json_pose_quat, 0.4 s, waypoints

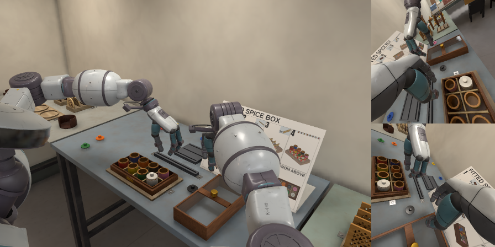R 773 110 944, 0 0 -100, 45 89 1, 52, tips 21 22 154, 34 94 155, 9 94 155. L 691 290 922, 0 0 -100, -58 82 0, 24, tips 21 -36 153, 30 -80 154, 6 -80 154. Base. Camera 238 -608 1511, 47 77 -43, 86 -51 1
{"right": {"position": [0.773, 0.110, 0.944], "rotation": [0.002, 0.232, 0.973, 0.003], "gripper": 0.052, "thumb": [0.021, 0.022, 0.154], "index": [0.034, 0.094, 0.155], "middle": [0.009, 0.094, 0.155]}, "left": {"position": [0.691, 0.290, 0.922], "rotation": [0.000, 0.302, -0.953, 0.000], "gripper": 0.024, "thumb": [0.021, -0.036, 0.153], "index": [0.030, -0.080, 0.154], "middle": [0.006, -0.080, 0.154]}, "base": [0.000, 0.000, 0.000]}

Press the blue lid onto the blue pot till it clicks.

{"right": {"thumb": [0.022, 0.022, 0.154]}, "left": {"position": [0.828, 0.367, 0.922], "rotation": [0.000, 0.351, -0.936, 0.000], "thumb": [0.022, -0.035, 0.153]}}
